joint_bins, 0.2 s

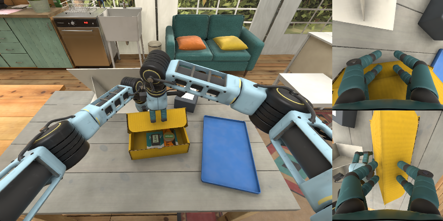R joints 82 17 -77 89 -109 96 66, 506 -3 992, 22 1 -98, -98 -5 -22, 40, tips 19 -28 131, 19 28 131, -19 28 131, -19 -28 131. L joints 69 1 -68 37 -110 68 -55, 632 19 854, 18 -29 -94, 4 -95 31, 24, tips 19 20 131, 19 -20 131, -19 -20 131, -19 20 131. Torso joints 691. Base. Head -6 46. Camera 123 5 1395, 70 -8 -71, -10 -99 1

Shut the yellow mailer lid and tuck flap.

121 142 112 168 89 115 158 91 128 128 128 128 128 128 128 128 128 128 128 128 128 127 128 126 128 128 127 56 128 128 128 128 128 128 128 128 128 128 128 128 128 128 128 128 128 128
